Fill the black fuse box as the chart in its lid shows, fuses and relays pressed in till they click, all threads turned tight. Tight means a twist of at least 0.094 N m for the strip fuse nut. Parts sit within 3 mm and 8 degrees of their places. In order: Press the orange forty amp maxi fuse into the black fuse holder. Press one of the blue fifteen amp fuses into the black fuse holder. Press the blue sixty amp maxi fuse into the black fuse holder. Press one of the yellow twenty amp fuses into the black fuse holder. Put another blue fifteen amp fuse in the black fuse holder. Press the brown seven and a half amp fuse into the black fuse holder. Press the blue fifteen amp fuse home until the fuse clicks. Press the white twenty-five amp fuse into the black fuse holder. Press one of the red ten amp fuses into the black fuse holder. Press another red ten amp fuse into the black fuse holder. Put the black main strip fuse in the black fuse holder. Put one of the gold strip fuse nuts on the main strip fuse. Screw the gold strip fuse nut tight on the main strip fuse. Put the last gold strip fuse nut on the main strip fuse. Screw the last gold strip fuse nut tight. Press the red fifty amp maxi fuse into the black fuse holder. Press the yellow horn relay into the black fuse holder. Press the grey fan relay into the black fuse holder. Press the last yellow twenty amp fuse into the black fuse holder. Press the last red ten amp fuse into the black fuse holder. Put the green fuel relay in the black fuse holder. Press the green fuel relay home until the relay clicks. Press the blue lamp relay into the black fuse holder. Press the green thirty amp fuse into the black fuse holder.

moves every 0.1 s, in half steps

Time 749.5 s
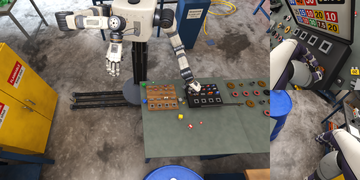C559 R478659389500600500477500403096t515488623i521606624m504606625r487607622l472604602e406623444 L610764399499600499407500538002t517466624i516441624m506456569r490460561l479460554e590732491

L500502500503434500500i500501500e452520439
L500502500503458500500
L502502501503480500500
L500502503t500499499
hold
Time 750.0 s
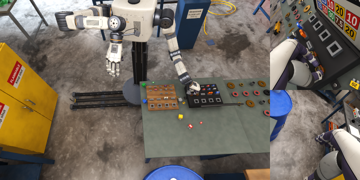C559 R478659389500600500477500403096t515488623i521606624m504606625r487607622l472604602e406623444 L610764399500600500400500504001t518465624i516440624m506456569r490460561l479460554e583735482

Li499501500
L500502500500506500500
L500504500500518500500
L500504503500534500500i500502500
L500504503500550500500
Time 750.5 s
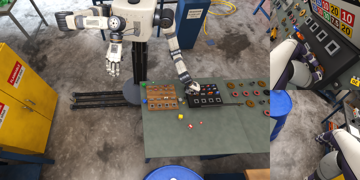C559 R477659389500600500477500403096t515488623i521606624m504606625r487607622l472604602e406623444 L610764399500600500401500517002t518465623i516440624m506457569r490460561l479460554e586735485

L500506503500552500500
L500508503500542500500
L500508500502528501500t497499500m500500505r500500505l500501505
L498508499502514501500t498493498i501508498m500500502r500500502l500500503
L498508499502506501500t499486496i502513496m500499498r500499498l500499499
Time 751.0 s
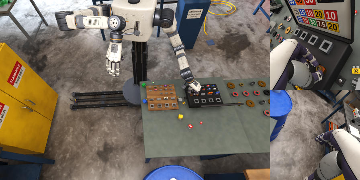C559 R477659389500600500477500403096t515488623i521606624m504606625r487607622l472604602e406623444 L611764400501600500412500547001t516465623i516441624m506457572r490460564l478461558e593731493

Lt501486496m500500497r500500497l501499497
L499506502499514502500i502513496m500500497r500500497e518488515
L499506502499540502500m500500497r500500497l501499498
L500508500502568501500i502513495
L500508500502590501500m500500497r500499497l500500498
